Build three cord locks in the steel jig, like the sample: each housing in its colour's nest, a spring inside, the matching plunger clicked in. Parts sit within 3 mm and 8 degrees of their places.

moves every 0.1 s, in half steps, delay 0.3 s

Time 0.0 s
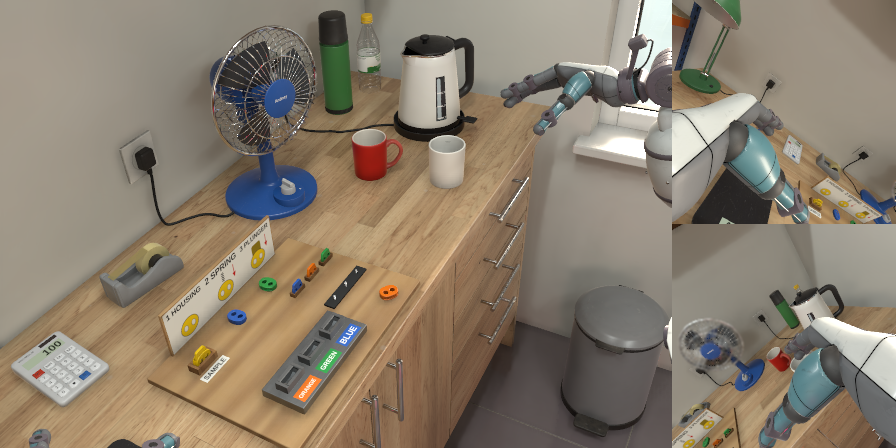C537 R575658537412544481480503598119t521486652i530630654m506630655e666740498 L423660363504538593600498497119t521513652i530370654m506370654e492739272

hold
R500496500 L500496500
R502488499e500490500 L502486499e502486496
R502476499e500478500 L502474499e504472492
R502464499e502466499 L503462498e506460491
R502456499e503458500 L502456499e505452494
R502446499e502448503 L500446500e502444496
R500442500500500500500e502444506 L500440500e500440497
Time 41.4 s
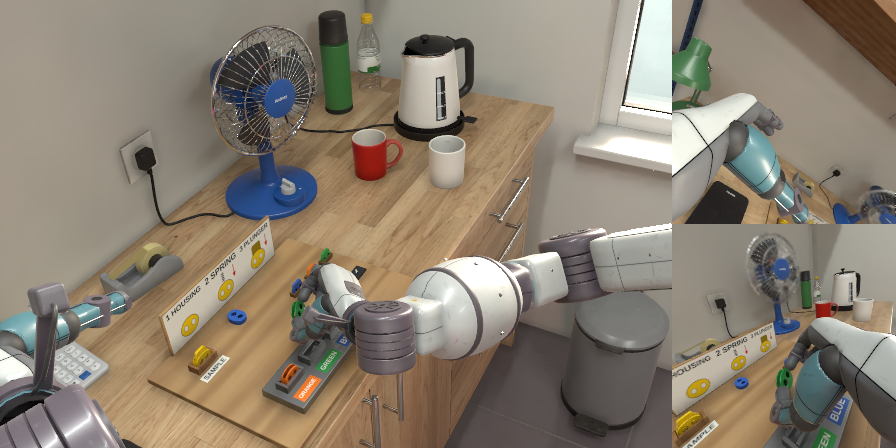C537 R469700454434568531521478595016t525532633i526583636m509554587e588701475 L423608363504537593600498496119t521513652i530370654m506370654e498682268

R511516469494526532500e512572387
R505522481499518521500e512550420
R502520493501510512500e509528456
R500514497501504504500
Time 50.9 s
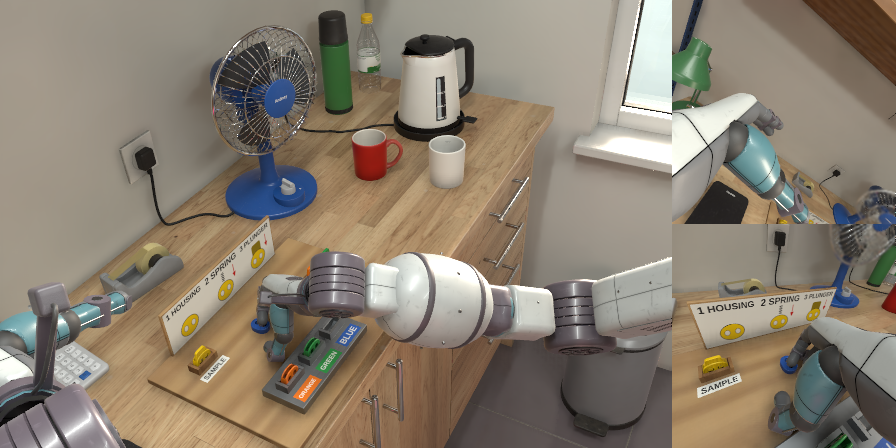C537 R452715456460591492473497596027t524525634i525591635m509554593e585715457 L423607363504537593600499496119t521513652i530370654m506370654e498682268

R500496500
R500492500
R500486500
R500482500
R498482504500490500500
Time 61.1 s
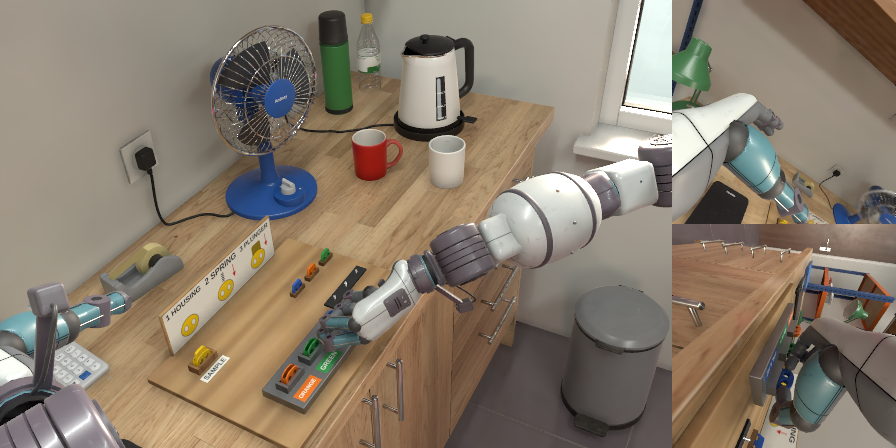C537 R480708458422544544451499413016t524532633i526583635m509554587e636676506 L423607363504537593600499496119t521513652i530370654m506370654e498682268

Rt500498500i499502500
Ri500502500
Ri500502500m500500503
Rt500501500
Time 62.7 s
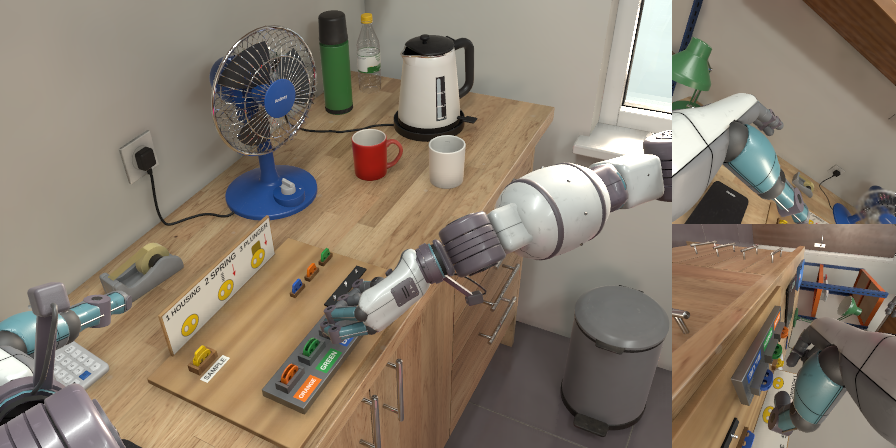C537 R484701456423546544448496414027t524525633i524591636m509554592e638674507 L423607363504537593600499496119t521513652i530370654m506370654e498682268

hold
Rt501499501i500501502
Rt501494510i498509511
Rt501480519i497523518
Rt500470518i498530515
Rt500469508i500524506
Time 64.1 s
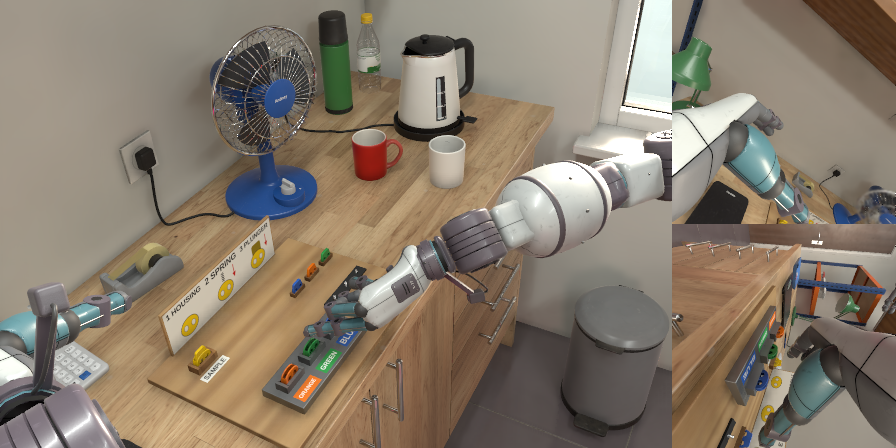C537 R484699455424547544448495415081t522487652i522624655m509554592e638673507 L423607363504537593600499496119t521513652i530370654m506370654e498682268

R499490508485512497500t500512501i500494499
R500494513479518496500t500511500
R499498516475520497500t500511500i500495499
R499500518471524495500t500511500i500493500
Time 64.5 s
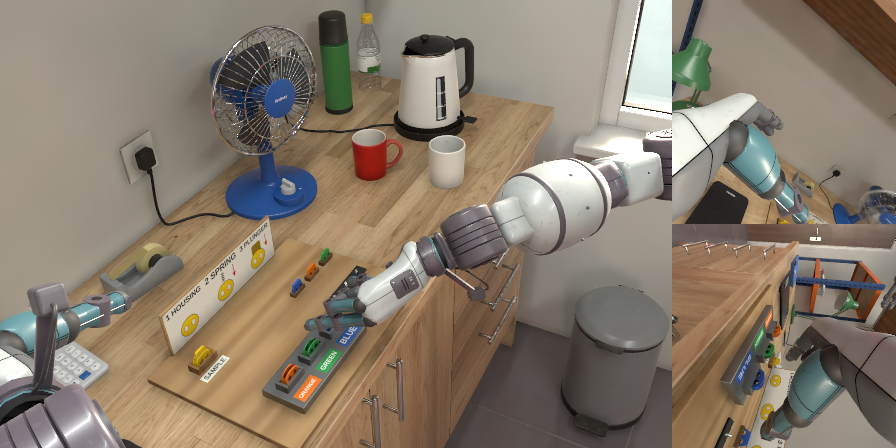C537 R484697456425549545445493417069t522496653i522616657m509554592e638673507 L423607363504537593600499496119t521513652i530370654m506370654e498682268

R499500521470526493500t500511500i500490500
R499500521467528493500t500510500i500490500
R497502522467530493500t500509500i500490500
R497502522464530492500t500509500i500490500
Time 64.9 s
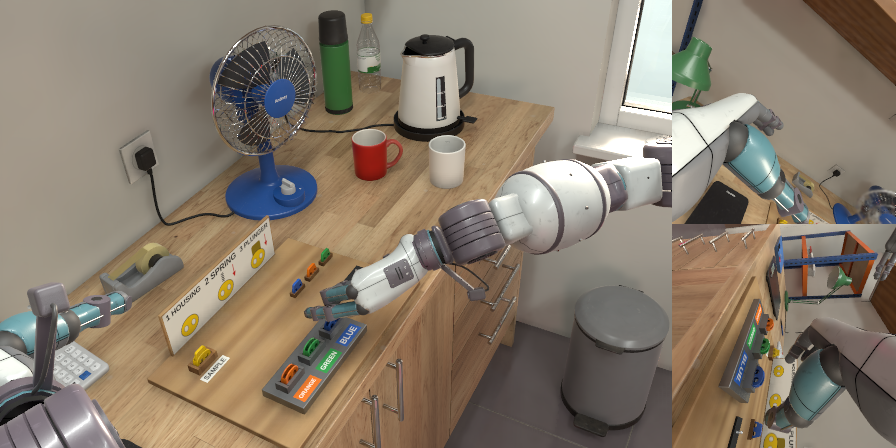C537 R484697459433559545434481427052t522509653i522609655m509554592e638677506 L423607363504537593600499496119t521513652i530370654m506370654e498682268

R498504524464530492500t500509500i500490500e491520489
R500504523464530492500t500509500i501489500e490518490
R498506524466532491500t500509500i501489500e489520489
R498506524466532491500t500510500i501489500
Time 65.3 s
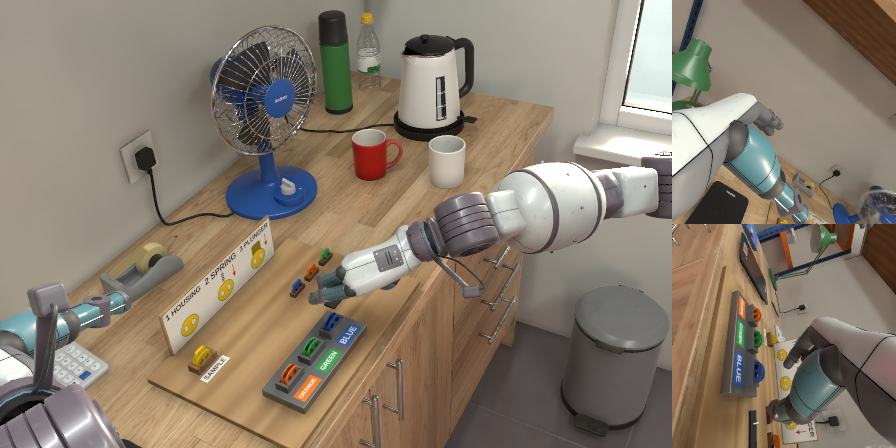C537 R484698463445573541420470447034t522521653i522596655m509554592e636682503 L423607363504537593600499496119t521513652i530370654m506370654e498682268

R498504524465530494500t500510500
R499506526465530494500t500509500i501493500
R499506526464530492500t500504500i501495500
R498506524466530491500t500500499i500498500
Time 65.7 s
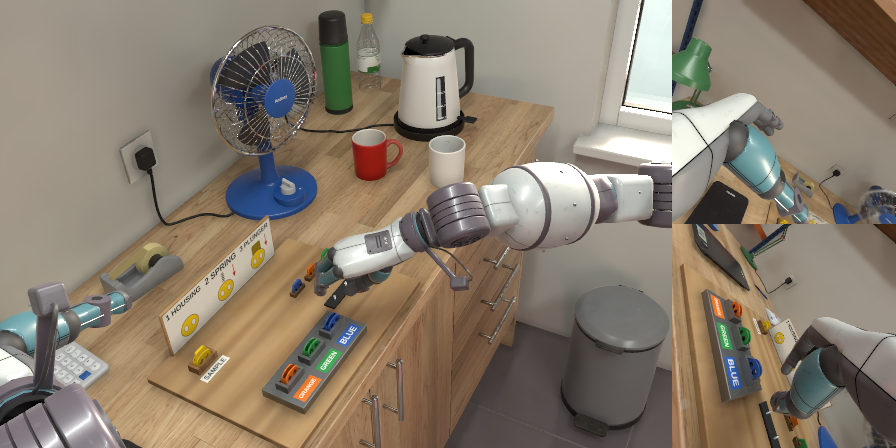C537 R485699467458585532410465474017t522532654i523583655m509554592e634686501 L423607363504537593600499496119t521513652i530370654m506370654e498682268

R499508526466530491500t500503499i500495499m500500499
R499508526464532492500t500501500i500499500m500500501
R499510526464532492500t500501500i501497499m499500500
R499510526466530491500t500501500i500498500m500500498
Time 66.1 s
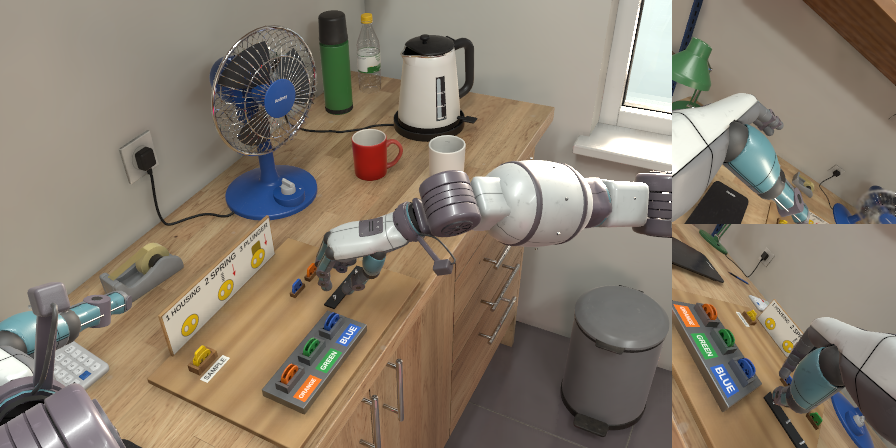C537 R485701472467593517406466502006t522539653i524576655m509554592e632689499 L423607363504537593600499496119t521513652i530370654m506370654e498682268

R499510526466530491500i500501500m500501500
R501510524467528493500m500500501
R501510522468528494500
R502512519472526493500
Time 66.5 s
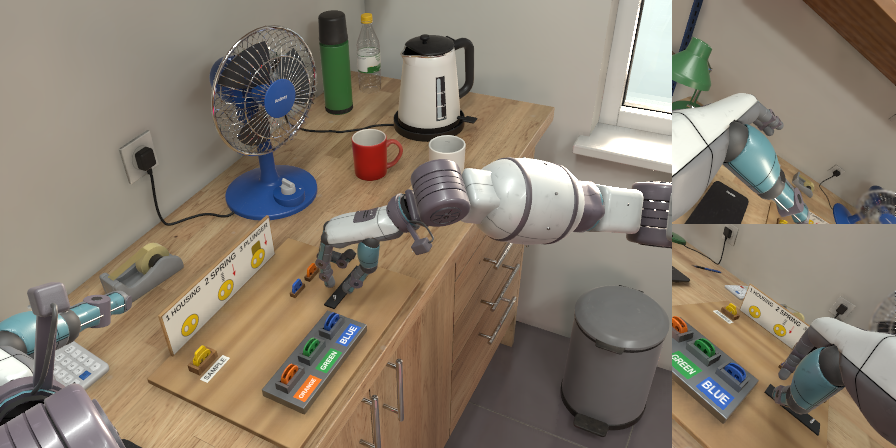C537 R485703476474597499408475530003t522541653i524573655m508554592e630693496 L423607363504537593600499496119t521513652i530370654m506370654e498682268

R501510517475524494500
R500512513478520494500
R500512510481516495500e495506496
R499514506488510497500e499502498
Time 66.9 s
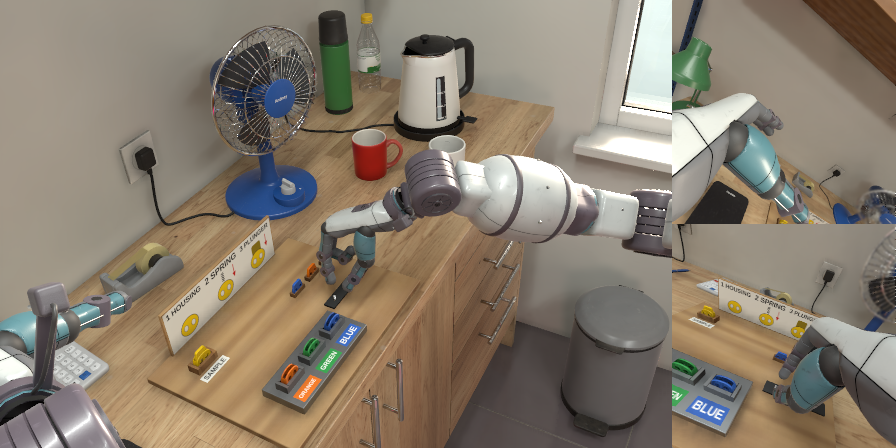C537 R486705480476595482415489551003t522541653i524575655m508554593e628696494 L423607363504537593600499496119t521513652i530370654m506370654e498682268

R501512504
R500510500497502500500
hold
R500500500500500500500
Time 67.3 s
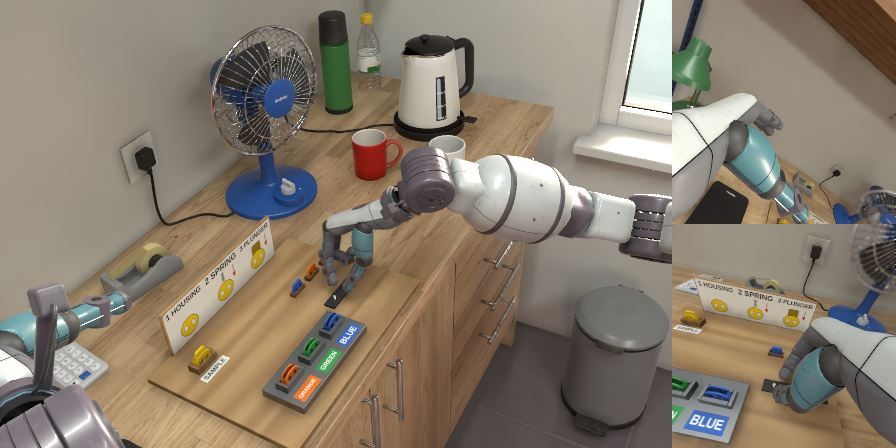C537 R486707482477593471421499561003t522541653i524575655m508554593e627698493 L423608363504537593600498496119t521513652i530370654m506370654e498682268

hold
hold
R499500498
R495504496
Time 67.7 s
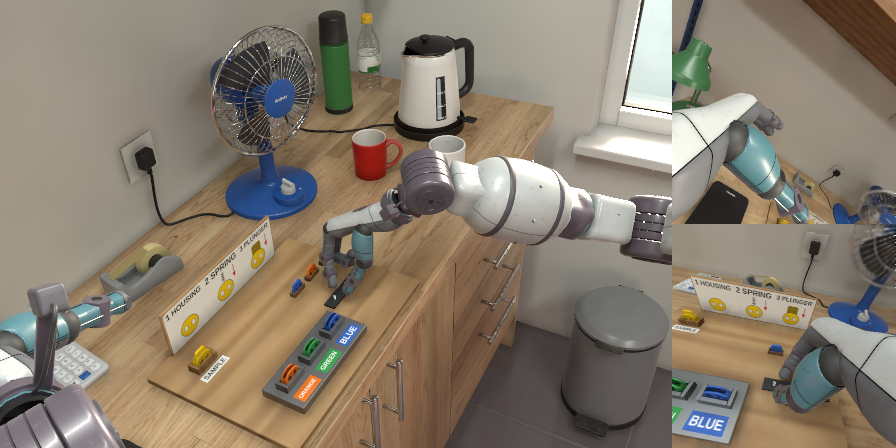C537 R486708482477593471422500562003t522541653i524575655m508554593e628698493 L423607363504537593600499496119t521513652i530370654m506370654e498682268

R491506494
R490506493
R490504493
R491506494
R492506496501498502500
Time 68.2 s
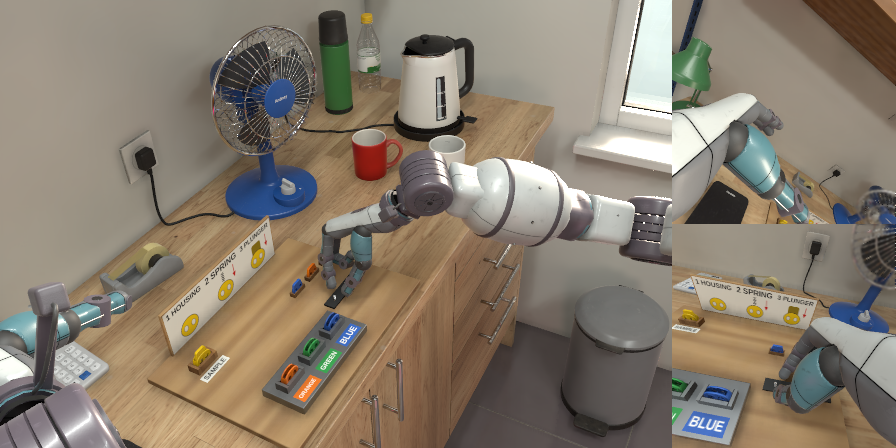C537 R485709481477593471422500562003t522541653i524575655m508554593e627699492 L423607363504537593600499496119t521513652i530370654m506370654e498682268

R496508498
R499508498
R500508500
R500506500
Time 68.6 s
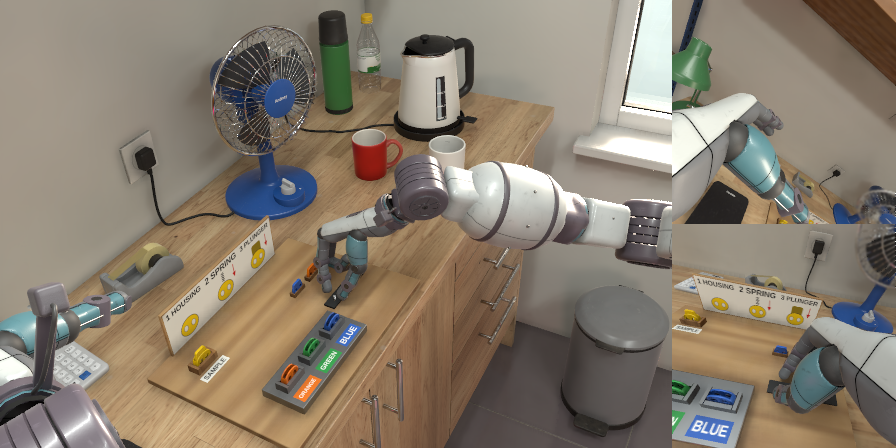C537 R483710480477593471421499562003t522541653i524575655m508554593e625699491 L423607363504537593600499496119t521513652i530370654m506370654e498682268

hold
R500504500
hold
R500504500
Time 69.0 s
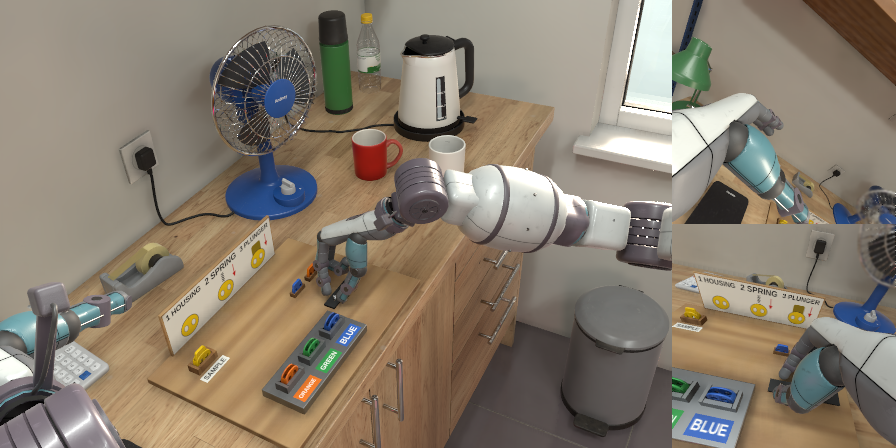C537 R483711480476593471421499561003t522541653i524575655m508554593e626700491 L423607363504537593600499496119t521513652i530370654m506370654e498682268

hold
R500504500
hold
R500500500
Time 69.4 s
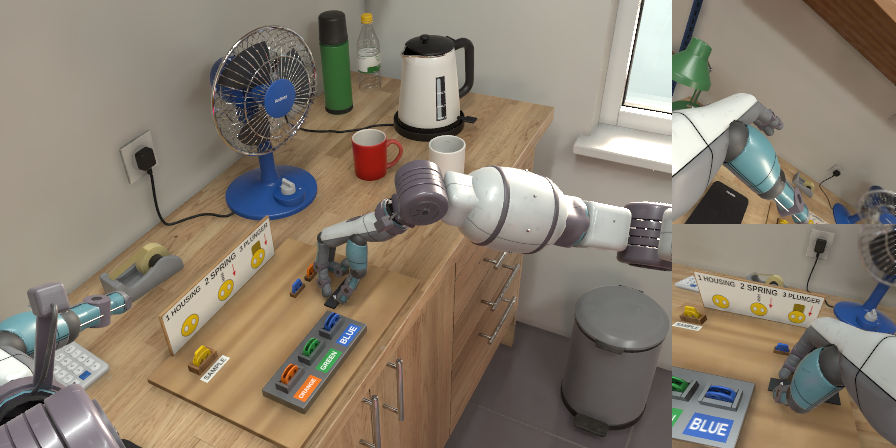C537 R483712480476593471421499561003t522541653i524575655m508554593e626700491 L423607363504537593600499496119t521513652i530370654m506370654e498682268

Rt499500501
hold
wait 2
Rt499499500
hold
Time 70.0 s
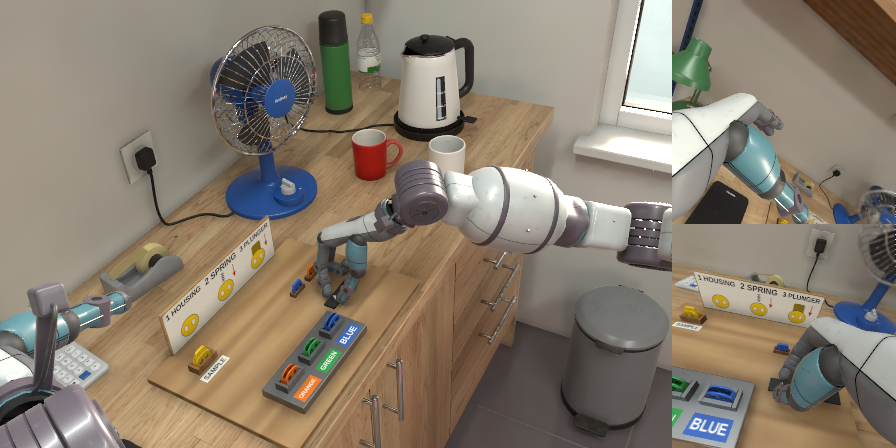C537 R483712480476593471421499561002t522542654i524575655m508554593e626700491 L423607363504537593600499496119t521513652i530370654m506370654e498682268

R498502501498502497500
R497502500495502494500t499501499
Rt499505500i500497500
R499502498499500496500i500496500
Rt500505500i500495500
R500502500t500506499i500495500
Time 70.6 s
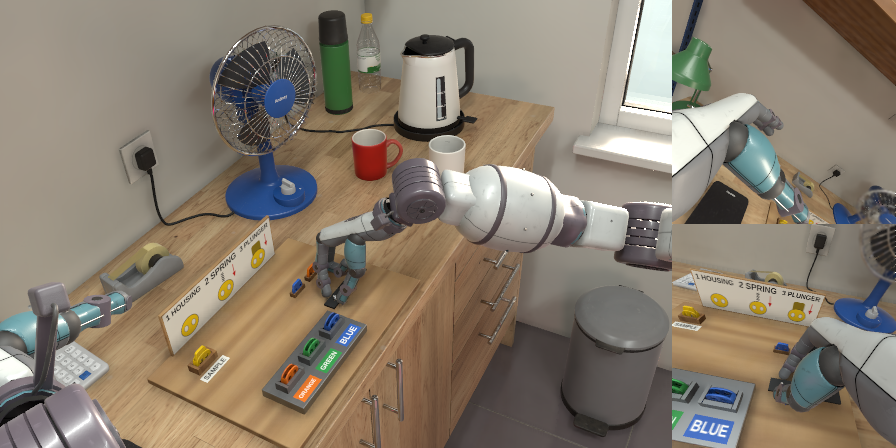C537 R482712480478593469422502562002t521542653i524575655m508554593e625700491 L423607363504537593600499496119t521513652i530370654m506370654e498682268

Rt500506499i500495500
Rt500505500i501494500
Rt500502499i501496498m500500499
Rt501503499i501496498m500500496
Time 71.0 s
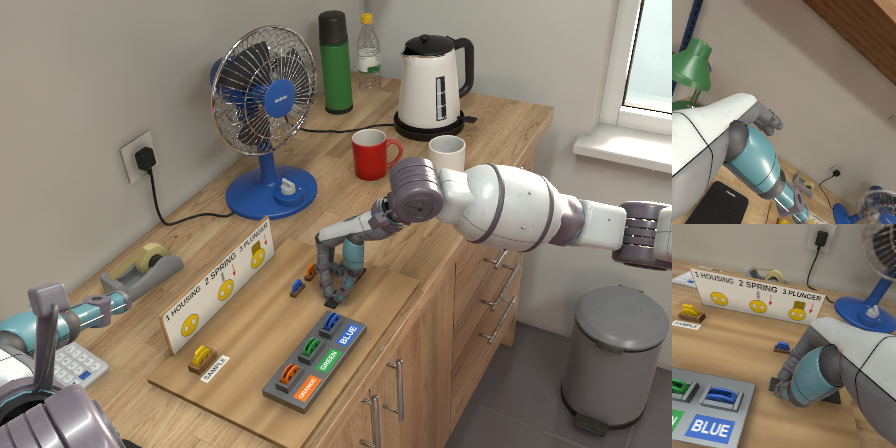C537 R483712480480593469422503562000t521547653i524570655m508554593e623700491 L423607363504537593600499496119t521513652i530370654m506370654e498682268

hold
Rt500503499m500500496
Rm500500496
hold
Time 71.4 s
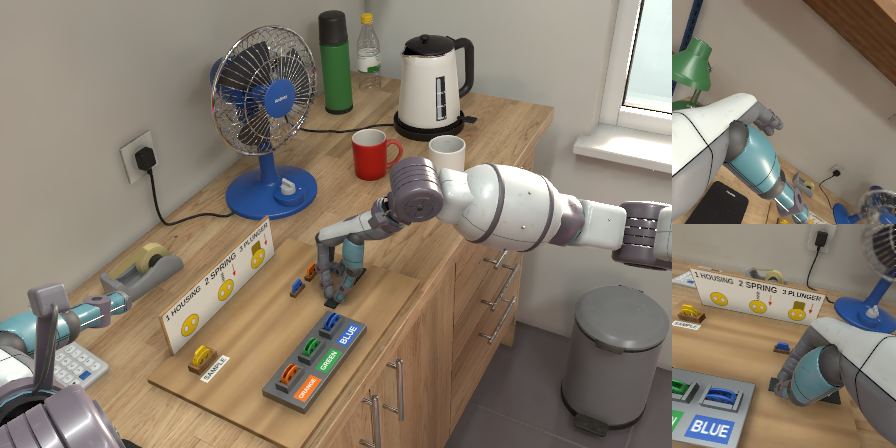C537 R483712480479593469422503562000t522548653i525569655m508554591e623700491 L423607363504537593600499496119t521513652i530370654m506370654e498682268

hold
R500500500
hold
R500498500m500500499
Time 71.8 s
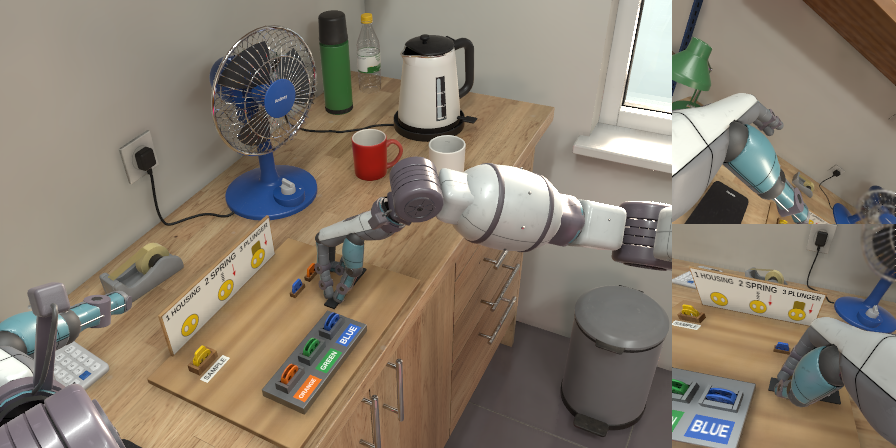C537 R483712480479593469422503562000t522548653i525569655m508554586e623700491 L423607363504537593600499496119t521513652i530370654m506370654e498682268

R500496500
hold
hold
hold
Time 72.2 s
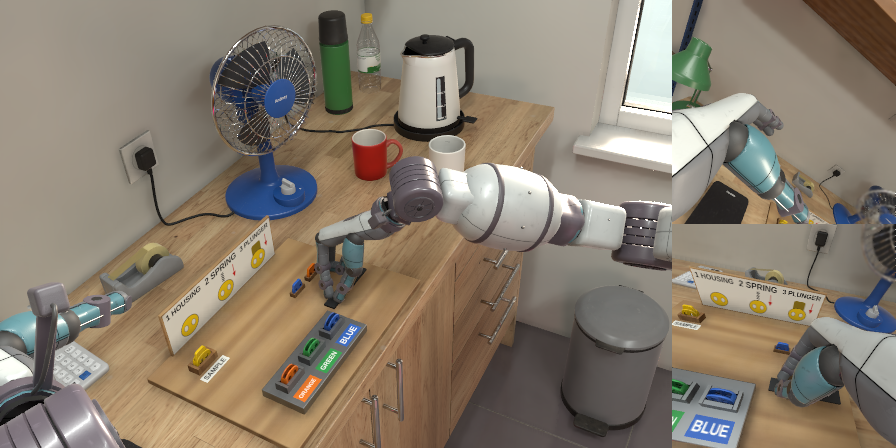C537 R483712480480593469422503562000t521548653i525569655m508554586e623700491 L423607363504537593600499496119t521513652i530370654m506370654e498682268

R500488497
R500476490
R499464473499500498500
R499462456498500497500
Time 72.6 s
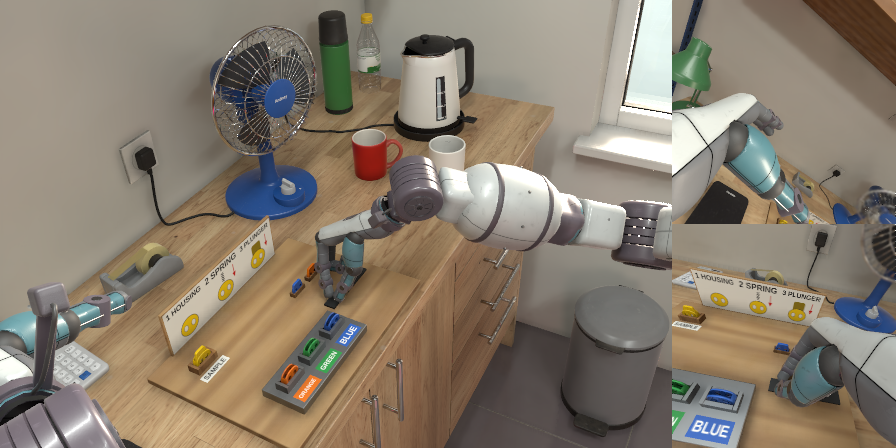C537 R483711480480593469422503562000t521548653i525569655m508554585e623700491 L423607363504537593600499496119t521513652i530370654m506370654e498682268

R498460438498500497500
R495460428498500497500
R496466430496500495500
R497474440
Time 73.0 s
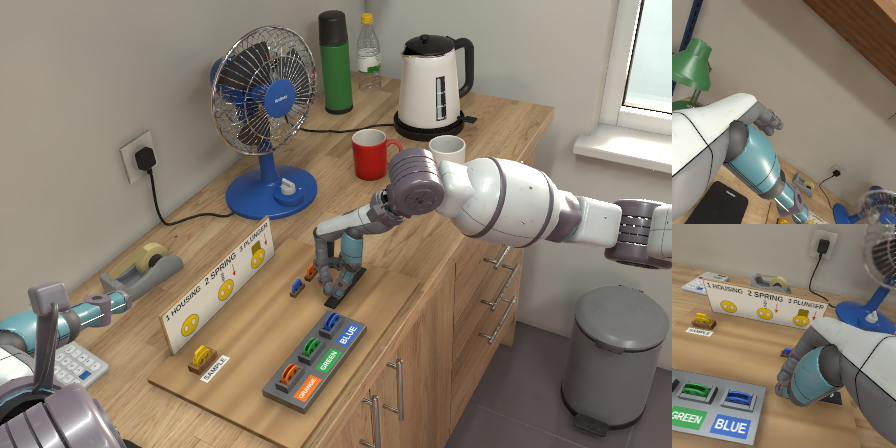C537 R483705474480593468422505562000t521549653i525567654m508554585e620699491 L423607363504537593600499496119t521513652i530370654m506370654e498682268

R498490458t500502499i500498499
R498506474500498497500
R500508490
R499502496499500498500
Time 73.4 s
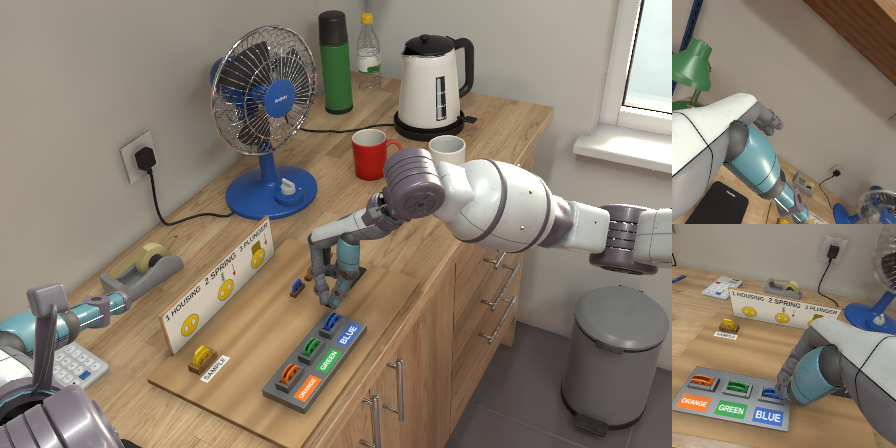C537 R482698460482593467422507562000t521549653i525567654m508554585e612700488 L423607363504537593600499496119t521513652i530370654m506370654e498682268

R500500500
Rt500499501i500502501m500500508
Rt500502501i500499501
R502494503t500494501i499506501
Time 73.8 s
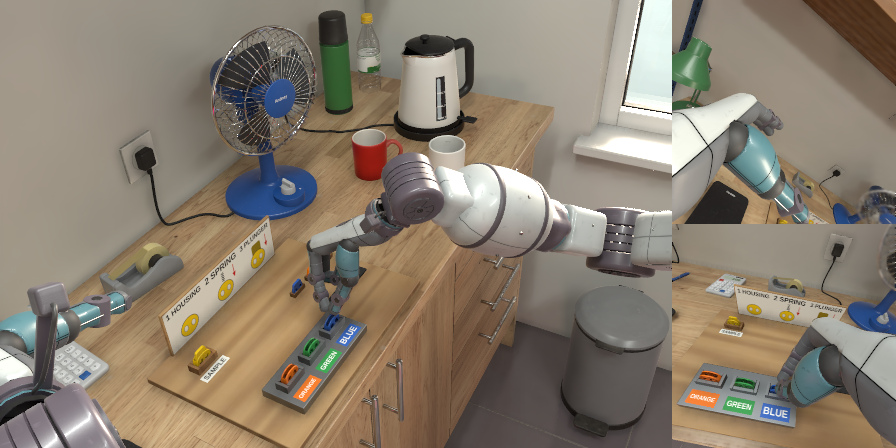C537 R482699458483593467422508562000t521549653i525567654m508554585e611700487 L423607363504537593600499496119t521513652i530370654m506370654e498682268

R503484508t500492500i499507500
R505482524501500502500
R511492544
R518506567501500502500
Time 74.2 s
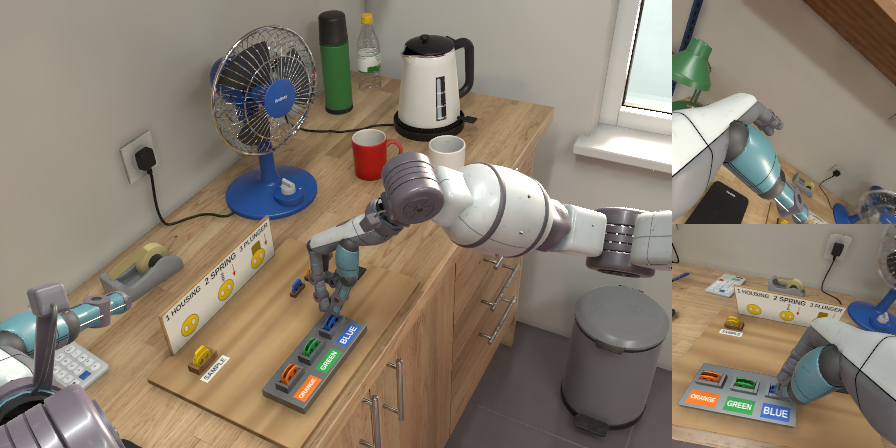C537 R482698459483593467422508562000t521545654i524571655m508554593e611700488 L423607363504537593600499496119t521513652i530370654m506370654e498682268

R522516581501498504500e559484528
R525524589
R525528589501500504500
R524530580502500503500
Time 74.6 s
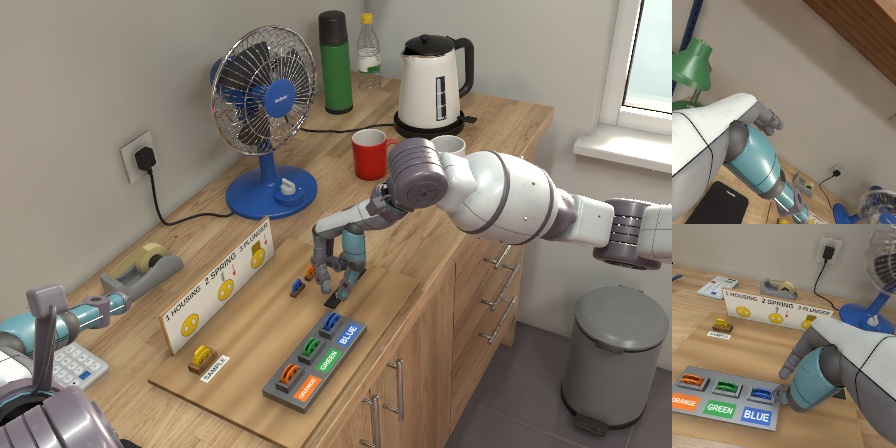C537 R484697468483593468422507562003t521541653i524575655m508554593e615698490 L423607362504537593600499496119t521513652i530370654m506370654e498682268

R518530567504500505500
R514530547
R508530527
R503522510
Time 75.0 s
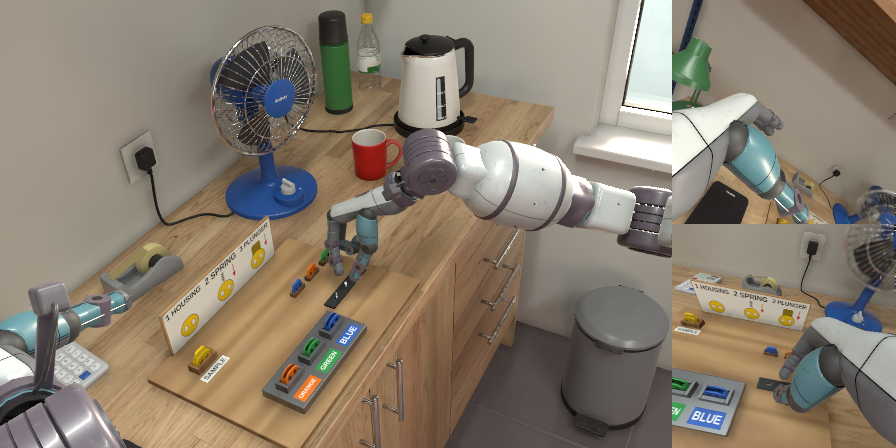C537 R489703485481593468421504561003t521541653i524575655m508554593e627695495 L423607363504537593600499496119t521513652i530370654m506370654e498682268

hold
hold
hold
hold
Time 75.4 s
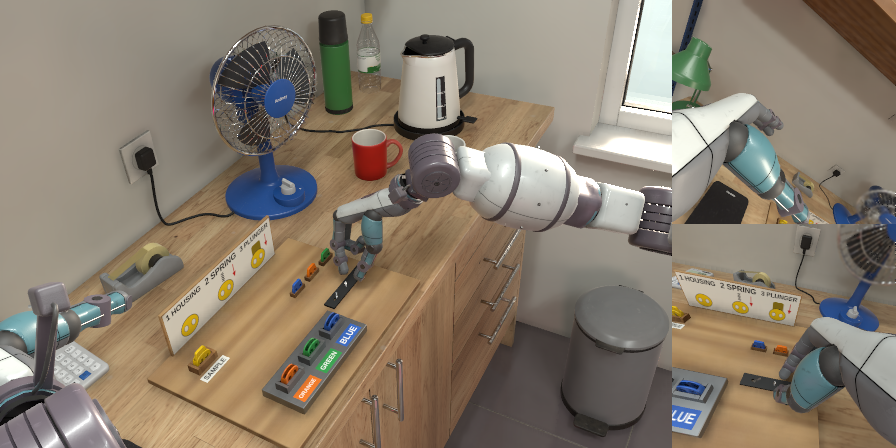C537 R491708490479593469421503561003t521541653i524575655m508554593e632696495 L423607363504537593600499496119t521513652i530370654m506370654e498682268

R495504496
R488508494
R486510491
R487508493
R492508496
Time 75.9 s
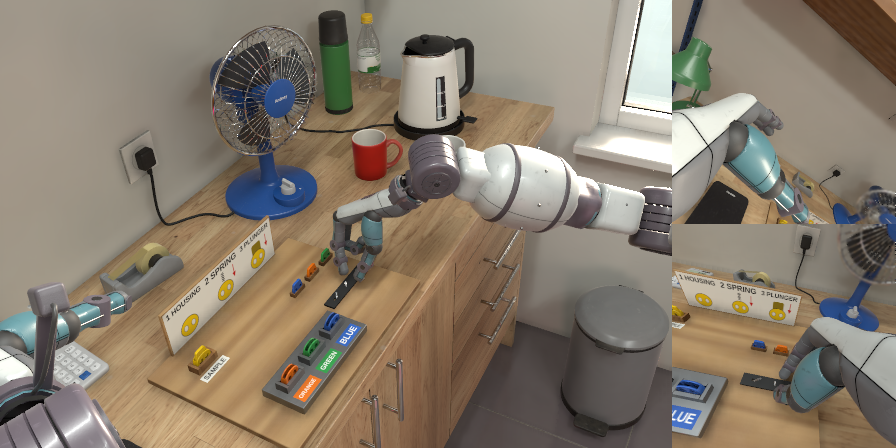C537 R490708490479593469421503561003t521541653i524575655m508554593e632696495 L423607363504537593600499496119t521513652i530370654m506370654e498682268

R496510498
R500510500
R500510500
R500508500
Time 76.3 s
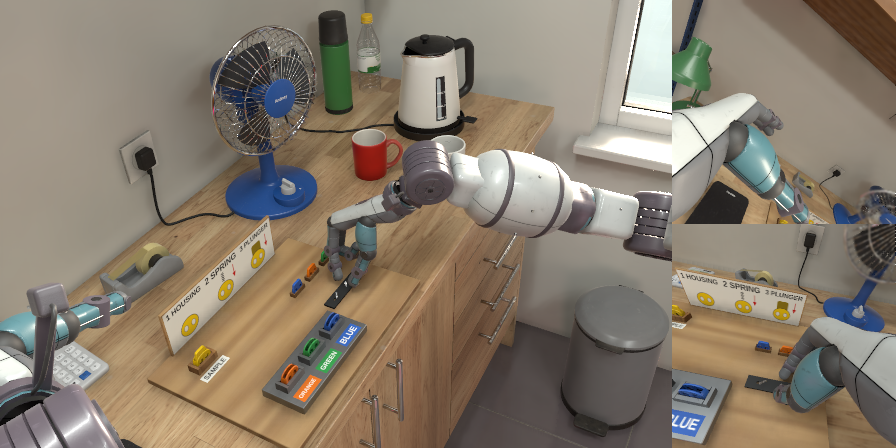C537 R488710488479593469421503561003t521541653i524575655m508554593e630697493 L423607363504537593600499496119t521513652i530370654m506370654e498682268

R500506500
R500504500
hold
Rt500505500i500496500
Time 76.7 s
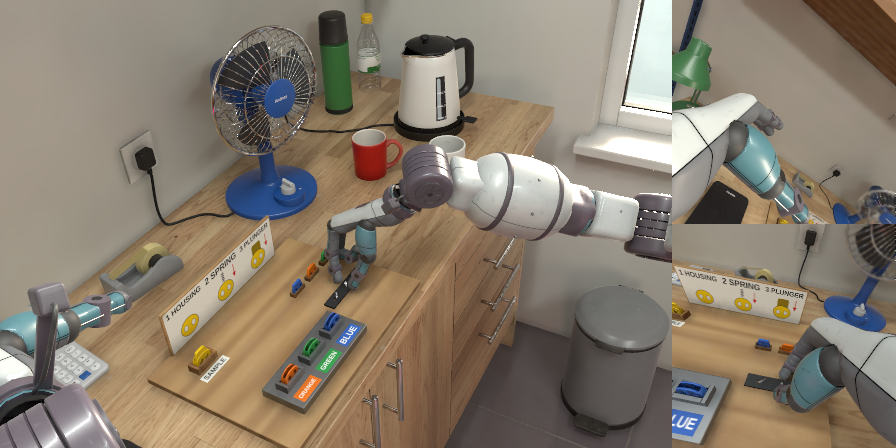C537 R488712488479593469421503561003t521541653i524575655m508554593e630698493 L423607363504537593600499496119t521513652i530370654m506370654e498682268

Rt500506500i500495500
Ri501494500
Rt500506500i501494500
Rt500505500i501494500
Rt500503500
